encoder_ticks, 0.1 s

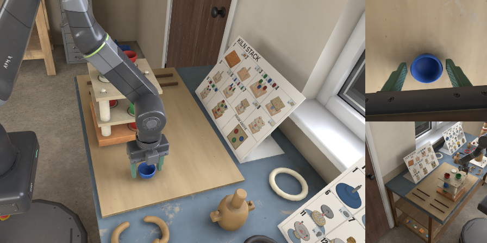R joints 3 43 98 0 38 77, 499 -87 37, 0 1 -100, 98 18 1, 69. Torso joints 445. Base. Camera 386 -615 724, 27 70 -66, 96 -25 13
2082,2536,3169,2054,2484,2919,69,445,0,0,2048

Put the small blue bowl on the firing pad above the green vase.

2082,2536,3169,2054,2484,2919,47,445,0,0,2048
